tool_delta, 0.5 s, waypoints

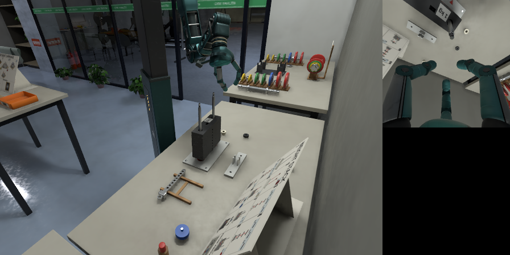R 141 310 863, 27 96 1, 45 -13 88, 48, tips 0 -32 152, 29 17 152, -27 16 152. Base. Camera 636, -2 51 86, 100 4 0

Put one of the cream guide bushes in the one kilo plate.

R495565551491463563497t500501500i498499500m500499501 B500500500
